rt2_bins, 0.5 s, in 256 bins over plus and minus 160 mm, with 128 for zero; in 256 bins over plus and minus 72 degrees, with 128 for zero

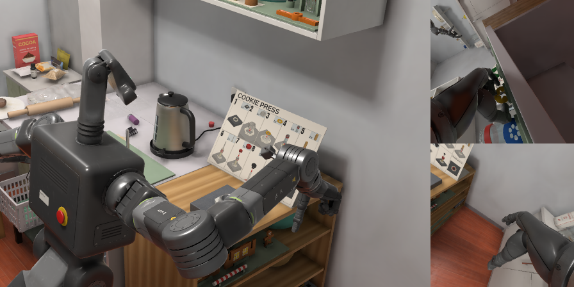R 368 -467 331, 0 0 -100, 100 0 0, 96, tips 15 -12 123, 23 106 124, 6 106 125, -10 40 66, -21 39 60. L 316 527 29, 97 2 -26, -2 100 0, 30, tips 16 -16 107, 16 -78 108, 6 -43 74, -10 -40 66, -21 -39 60. Base. Camera -555 -1137 1114, 59 66 -47, 76 -65 4

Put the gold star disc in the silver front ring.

0 128 128 128 128 128 128 0 128 128 128 128 128 128 128 128 128 128 128 128 128 128 128 128 128 128 128 128 128 202 129 123 127 129 135 128 128 128 128 128 128 128 128 128 128 128 128 128
